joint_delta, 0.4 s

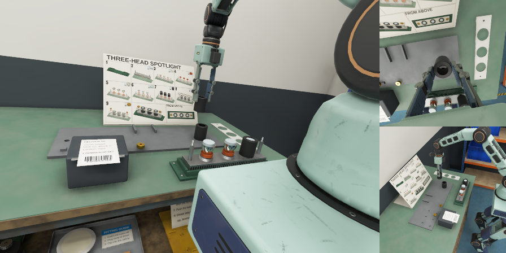R joints 11 40 -1 79 1 60 -18, 599 -117 168, 0 -1 -100, 10 -100 1, 46. Torso joints 363. Base. Camera -36 254 291, 83 -45 -33, -42 -90 15

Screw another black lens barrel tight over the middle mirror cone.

R574421590643441444142492 B500500500
